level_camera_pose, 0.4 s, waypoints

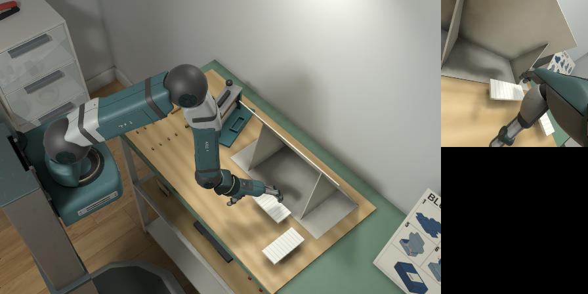R 75 1383 875, 12 99 5, 99 -13 6, 96, tips 15 -31 112, 21 123 112, 4 124 114. Base. Camera 1467, -2 78 62, 100 2 0
R519846469512599505599487506096t500500500i500500500m500500500 B500500500

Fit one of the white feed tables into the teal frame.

R532846447520593470593492536096t500500499
